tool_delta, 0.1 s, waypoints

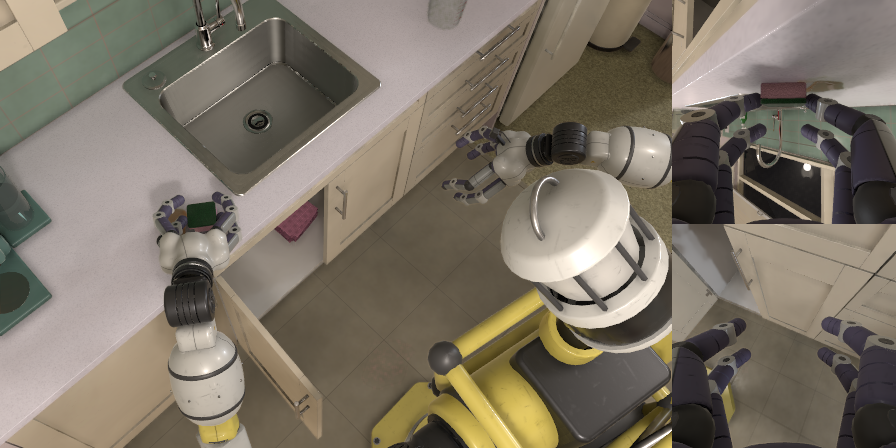R 404 1550 998, -64 74 23, 34 -1 94, 125, tips 29 -75 235, 29 75 235, -29 75 235, -29 -75 234. L -295 1343 736, -11 47 88, -99 -1 -12, 67, tips 29 46 235, 29 -47 235, -29 -45 234, -29 45 234. Camera 2141, 2 89 46, 100 -2 0

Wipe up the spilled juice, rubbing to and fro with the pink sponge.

R499500500500499500499t500499500i500500500m500500500r500500500 L501508500500501501484t500497499i500503499m500501500
